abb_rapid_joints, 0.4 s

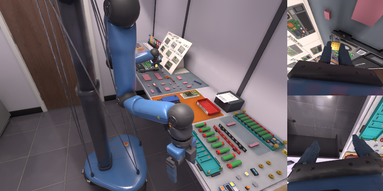R joints 63 -6 124 0 -103 0, 240 -532 88, 12 -23 -97, 89 46 0, 94. L joints 12 -13 114 -35 -74 87, 413 412 54, 29 63 -72, -93 0 -38, 23. Torso joints 820. Base. Camera 33 -763 602, 18 79 -59, 98 -21 3
T_ROB_R: MoveAbsJ [63.2,-5.8,123.9,0.1,-103.4,-0.2], vmax, fine, tool0;
T_ROB_R: g_MoveTo 94.0;
T_ROB_L: MoveAbsJ [12.0,-13.1,114.1,-35.1,-74.1,87.5], vmax, fine, tool0;
T_ROB_L: g_MoveTo 23.4;
Set_torso [820.4];
Set_base [0.0,0.0,0.0];

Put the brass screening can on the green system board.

T_ROB_L: MoveAbsJ [22.8,-4.5,109.8,-29.1,-86.0,101.7], vmax, fine, tool0;
T_ROB_L: g_MoveTo 21.0;
Set_base [-0.1,-0.2,0.0];
